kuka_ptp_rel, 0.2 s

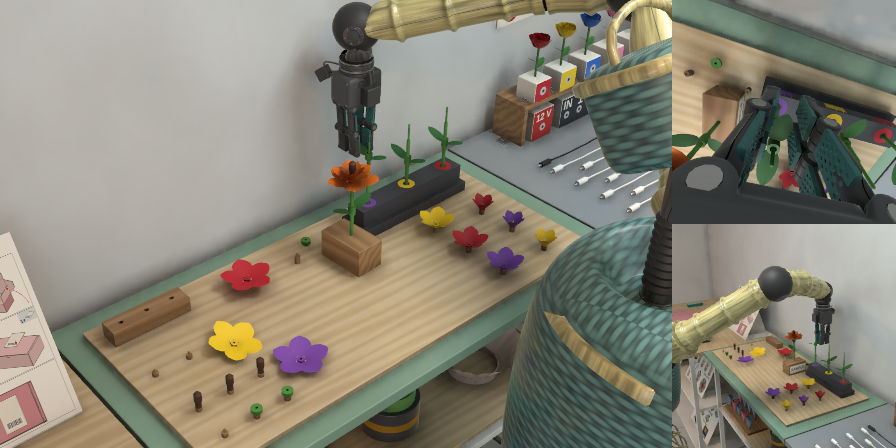R joints 131 37 43 91 -57 -74 39, 806 -265 189, -1 0 -100, -5 -100 0, 20. Torso joints 547. Base. Camera -335 905 1126, 59 -58 -57, -70 -72 0

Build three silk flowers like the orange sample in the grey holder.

PTP_REL {A1 -0.90, A2 0.13, A3 -0.32, A4 0.45, A5 -0.68, A6 1.19, A7 0.30}
GRIP(14.7)
